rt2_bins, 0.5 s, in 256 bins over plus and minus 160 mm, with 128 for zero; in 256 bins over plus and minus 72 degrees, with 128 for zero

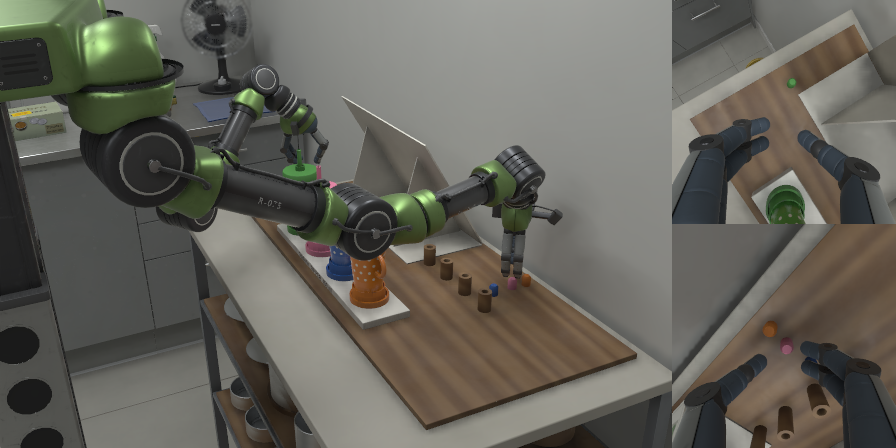R 794 -75 965, 0 0 -100, -65 -76 0, 36, tips 0 -27 146, 12 26 147, -12 26 146. L 585 494 1043, 24 21 -95, 80 -60 7, 30, tips 0 24 146, 12 -24 146, -12 -23 146. Base. Camera -38 -1155 1698, 35 83 -43, 91 -40 -4

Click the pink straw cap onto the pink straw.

0 129 128 107 128 128 128 195 128 132 128 128 124 128 128 125 128 128 128 128 128 128 128 194 128 128 128 128 128 128 128 128 128 128 128 128
